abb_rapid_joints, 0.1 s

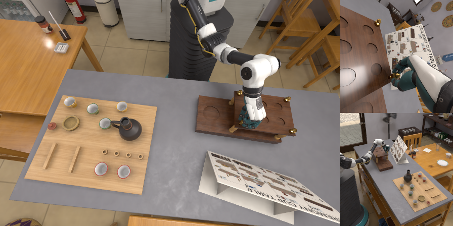R joints 61 -6 62 -10 -83 -13, 701 -207 182, 4 -23 -97, 99 17 0, 13, tips 13 35 124, 23 63 124, 6 62 125, -10 42 56, -22 42 51. Torso joints 348. Base. Camera 783 -604 791, -36 19 -91, 41 91 3
MoveAbsJ [61.5,-5.7,62.5,-10.1,-83.3,-12.6], vmax, fine, tool0;
g_MoveTo 13.0;
Set_thumb [13.2,34.6,123.6];
Set_index [23.2,62.9,124.4];
Set_middle [5.5,62.3,125.1];
Set_ring [-10.5,42.4,56.2];
Set_little [-21.9,42.4,51.1];
Set_torso [347.7];
Set_base [0.0,0.0,0.0];

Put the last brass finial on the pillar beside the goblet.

MoveAbsJ [60.9,-5.6,62.6,-10.0,-82.8,-12.6], vmax, fine, tool0;
g_MoveTo 0.0;
Set_thumb [13.1,51.8,117.6];
Set_index [22.5,57.0,122.5];
Set_middle [5.4,50.3,120.0];
Set_ring [-10.3,42.3,56.3];
Set_little [-21.4,41.9,51.4];
Set_base [0.1,0.1,0.0];
